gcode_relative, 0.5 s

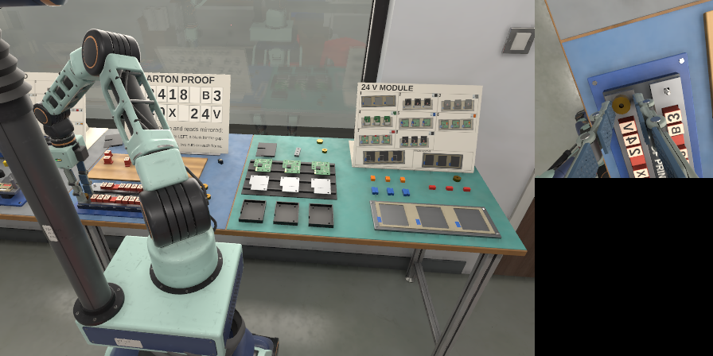R 374 454 46, 0 0 -100, 100 1 0, 30. Base. Camera -451 -235 746, 80 10 -59, 11 -99 -2

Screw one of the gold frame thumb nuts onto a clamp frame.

G91 G1 X-10.7 Y-9.7 Z0.2 A0.0 B0.0 C0.0 S28.5
